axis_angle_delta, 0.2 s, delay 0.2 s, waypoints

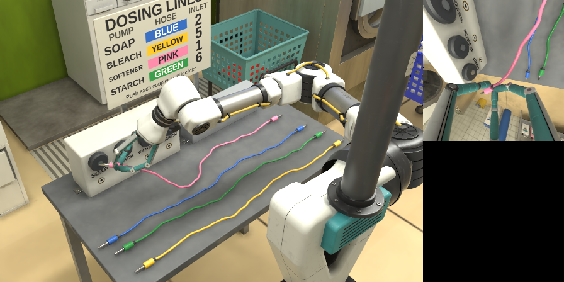R 590 146 182, 37 47 -80, -86 50 -10, 8, tips 0 -13 199, 1 7 196, -8 8 198. Base. Camera -304 490 1024, 63 -46 -63, -59 -81 0

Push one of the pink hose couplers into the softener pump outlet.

position: 1.1 -6.5 -0.7; rotation: -0.04 0.00 -1.00 15.0; gripper: 3.7; thumb: 0.0 3.2 -1.3; index: -2.6 -2.1 -1.6; middle: 3.2 -2.2 -1.9
base: 0.0 0.0 0.0
